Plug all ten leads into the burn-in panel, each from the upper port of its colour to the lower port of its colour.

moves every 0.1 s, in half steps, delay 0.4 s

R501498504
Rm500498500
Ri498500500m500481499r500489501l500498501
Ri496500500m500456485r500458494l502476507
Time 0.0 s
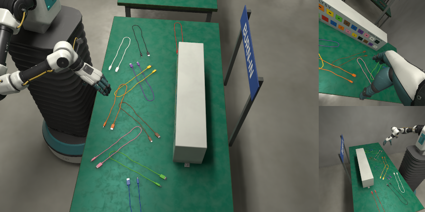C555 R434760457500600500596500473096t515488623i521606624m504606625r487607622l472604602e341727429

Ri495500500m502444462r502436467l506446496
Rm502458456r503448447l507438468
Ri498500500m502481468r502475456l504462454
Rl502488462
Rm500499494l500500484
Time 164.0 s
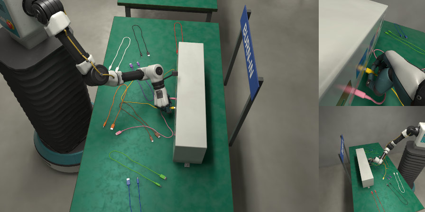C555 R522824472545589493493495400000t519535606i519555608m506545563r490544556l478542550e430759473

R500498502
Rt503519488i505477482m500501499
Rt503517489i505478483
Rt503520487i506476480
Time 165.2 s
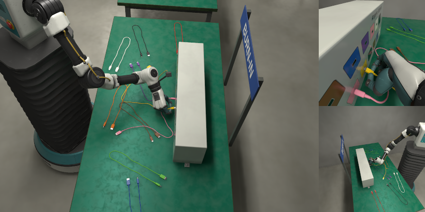C555 R522825472559581495492500400001t520534606i519554608m506546562r490544556l478542550e427759470

hold
hold
hold
R502492502499500512500
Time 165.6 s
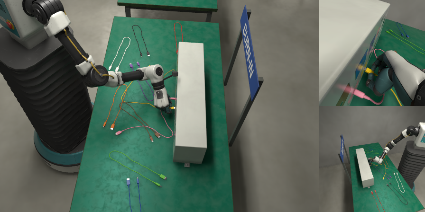C555 R521824472540591496496497400000t519535606i519554608m506546563r490544556l478542550e431757470

R502490502501502520500
R502490502501506516500
R502494504500508504500
R502498502498504492500
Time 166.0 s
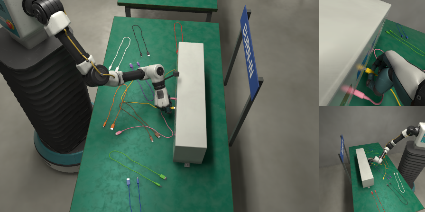C555 R521823472539592496496497400000t519535606i519554608m506546563r490544556l478542550e432757471

R504500500499498488500
R504498498500490494500
R504494496500486506500
R504490498501492518500
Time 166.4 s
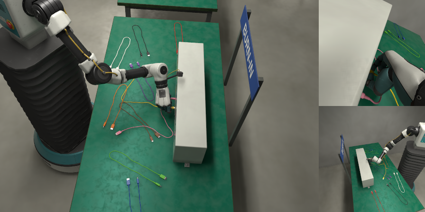C555 R521823472530595495493497400000t519535606i519554608m506546563r490544556l478542550e434756473

R504488502501500524500
R504490504501504516500
R504494504500506504500
hold
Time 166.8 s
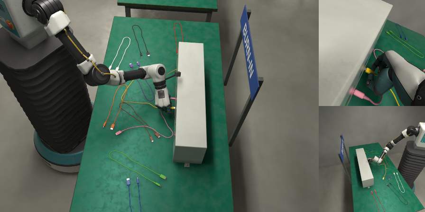C555 R521823472533594496498497400000t519535606i519554608m506546563r490544556l478542550e433756471

hold
hold
R504494502502500508500
R504492502501500516500
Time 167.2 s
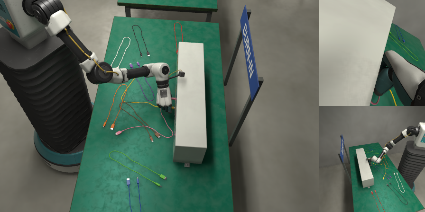C555 R521822472524597496497497400000t519535606i519554608m506546563r490544556l478542550e436755474

R504492502499506510500
R504496504500510496500
R504500504499506484500
R504502500497496478500
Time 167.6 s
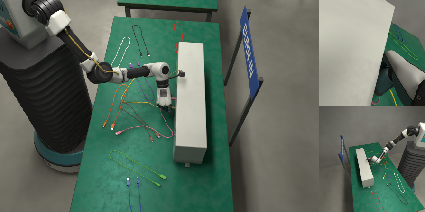C555 R521822472522597496496497400000t519535606i519554608m506546563r490544556l478542550e436755474

R504500498499488486500
R506496496500484498500
R506492498501490512500
R506490502501500518500
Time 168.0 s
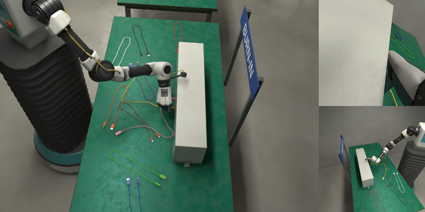C555 R521822472522597495492497400000t519535606i519555608m506546563r490544556l478542550e437755476

R506492504499506510500
R506496504500506498500
R504498504500504494500
R504496502
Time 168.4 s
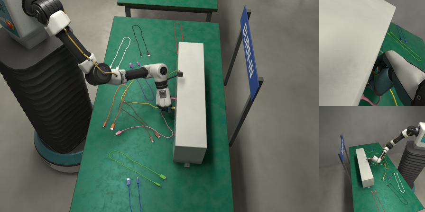C555 R521823471527596497500497400000t518535606i519554608m506546563r490544556l478542550e435755472

hold
hold
hold
R502496502
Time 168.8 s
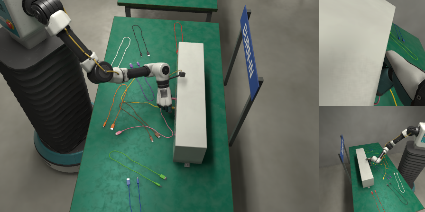C555 R521822472523597497497497400000t518535606i519555608m506546563r490544556l478542550e436755474

hold
R500494502
hold
R502494502
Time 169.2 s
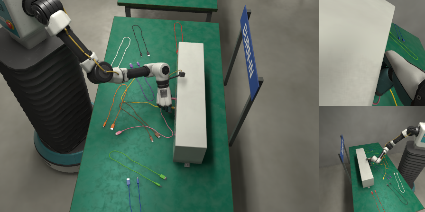C555 R521822472524597497496497400000t518535606i519555608m506546563r490544556l478542550e436755474

R502494502
hold
hold
hold
